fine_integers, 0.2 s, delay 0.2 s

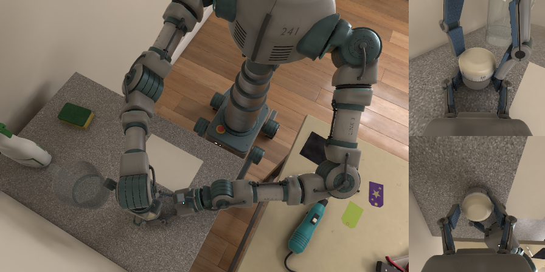R 637 -60 56, 1 -1 -100, -99 -11 -1, 71. L 633 -55 18, 59 -74 -32, -78 -62 0, 61. Base. Camera 684 105 869, -37 -15 -92, -49 87 5
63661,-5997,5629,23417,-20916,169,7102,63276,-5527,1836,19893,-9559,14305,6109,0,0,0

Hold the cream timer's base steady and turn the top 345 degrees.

63655,-6055,5682,29974,-9340,178,7104,63277,-5530,1862,19883,-9556,14319,5300,-11,-19,1
